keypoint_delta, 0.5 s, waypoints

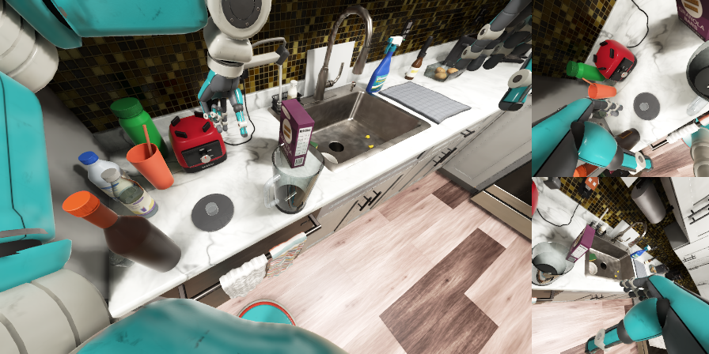R 181 61 154, 0 100 0, 29 0 96, 63, tips 10 -8 81, 14 69 82, 3 70 83, -8 70 80, -19 69 68. L -57 180 247, 12 92 -37, 65 -36 -67, 60, tips 10 4 82, 15 -66 83, 4 -66 83, -7 -26 44, -14 -26 39. Camera 491, 0 78 63, 100 0 0

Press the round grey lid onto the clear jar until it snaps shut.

R500500500 L436636472505539595460495544t500500500i500500500m500500499r501500500l500500500
